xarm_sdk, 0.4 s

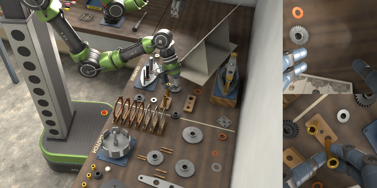R 580 -238 926, -5 5 -100, -70 71 8, 5, tips 0 -12 145, 12 8 146, -12 12 147. L 619 316 978, 0 0 -100, 42 91 0, 67, tips 0 43 145, 12 -42 147, -12 -42 147. Base. Camera 548 -1189 1863, -7 69 -72, 100 9 -1
right.set_servo_cartesian([580.2, -237.5, 925.7, 175.7, 0.0, -135.6])
right.set_gripper_position(34)
right.move_thumb(0.0, -12.2, 144.9)
right.move_index(11.5, 8.3, 146.4)
right.move_middle(-11.5, 11.6, 146.5)
left.set_servo_cartesian([618.9, 316.0, 977.9, -179.9, 0.2, 155.2])
left.set_gripper_position(453)
left.move_thumb(0.0, 42.6, 145.3)
left.move_index(11.5, -41.7, 146.5)
left.move_middle(-11.5, -41.7, 146.5)
base.move(0.0, 0.0, 0.0)

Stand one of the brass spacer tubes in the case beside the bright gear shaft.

right.set_servo_cartesian([565.6, -186.7, 963.9, 175.4, -0.4, -125.7])
right.set_gripper_position(0)
right.move_thumb(0.0, -2.7, 141.3)
right.move_index(11.5, 1.7, 143.9)
right.move_middle(-11.5, 3.1, 143.0)
left.set_servo_cartesian([618.9, 316.1, 977.8, -179.9, 0.2, 155.2])
left.set_gripper_position(454)
left.move_thumb(0.0, 43.2, 145.3)
left.move_index(11.5, -41.6, 146.5)
left.move_middle(-11.5, -41.6, 146.5)
base.move(0.1, 0.0, 0.0)
